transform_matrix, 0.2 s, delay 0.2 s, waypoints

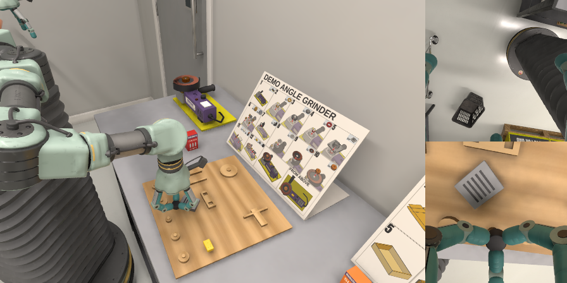R -3 -617 61, 0 0 -100, -92 -38 0, 17, tips 0 -17 132, 15 8 132, -14 8 132. L 391 226 338, 0 0 -100, 0 -100 0, 142, tips 0 82 147, 71 -41 147, -71 -41 147. Base. Camera -439 -868 663, 75 25 -61, 31 -95 0
right matrix: 0.383 -0.924 0.000 -0.003 -0.924 -0.383 -0.001 -0.617 0.001 0.001 -1.000 0.061; gripper: 0.017; thumb: 0.000 -0.017 0.132; index: 0.015 0.008 0.132; middle: -0.014 0.008 0.132
left matrix: 1.000 0.000 -0.002 0.391 0.000 -1.000 0.000 0.226 -0.002 0.000 -1.000 0.338; gripper: 0.142; thumb: 0.000 0.082 0.147; index: 0.071 -0.041 0.147; middle: -0.071 -0.041 0.147
base: 0.000 0.000 0.000

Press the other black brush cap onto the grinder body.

right matrix: 0.383 -0.924 -0.001 0.097 -0.924 -0.383 0.000 -0.592 0.000 0.001 -1.000 0.089; gripper: 0.002; thumb: 0.000 -0.006 0.125; index: 0.000 0.000 0.121; middle: 0.000 0.000 0.121
left matrix: 1.000 0.000 -0.001 0.392 0.000 -1.000 -0.001 0.227 -0.001 0.001 -1.000 0.338
base: 0.000 0.001 0.000
